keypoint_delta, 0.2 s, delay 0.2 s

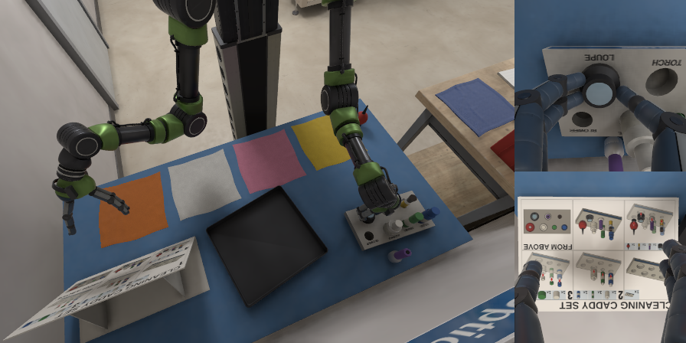R -476 681 214, 21 83 -51, 89 5 44, 126, tips 0 -75 146, 12 74 147, -12 74 147. L 379 858 281, 0 100 0, 98 0 20, 33, tips 0 26 145, 12 -24 147, -12 -25 147. Base. Camera 1738, -2 88 47, 100 3 0

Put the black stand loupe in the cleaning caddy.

R500500500 L500500500506501501496501499t500503500i500497500m500497500 B500500500
